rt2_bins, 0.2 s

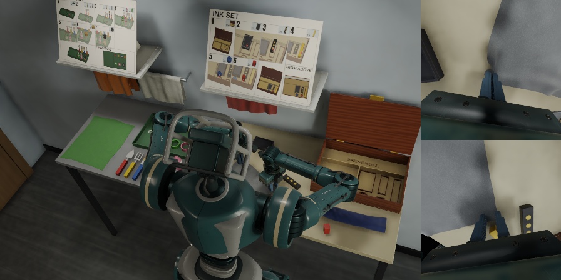R 381 -61 20, 0 0 -100, 89 -46 0, 20. L 470 123 16, 0 0 -100, -92 40 0, 3. Base. Camera -568 -419 1512, 56 36 -75, 39 -91 -15

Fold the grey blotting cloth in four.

0 127 128 128 128 128 128 192 128 128 128 128 128 128 245 128 128 128
